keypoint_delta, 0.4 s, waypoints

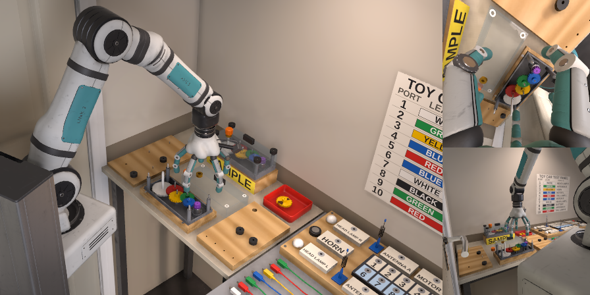R 12 998 1274, 0 100 0, -93 0 -37, 137, tips 0 -75 147, 74 -24 147, 45 63 147, -46 63 147, -74 -24 147. Base. Camera 1928, 4 58 82, 100 -7 0

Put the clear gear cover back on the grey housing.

R510506512483500462517500538t500508500i483505500m490486500r511486500l516505500
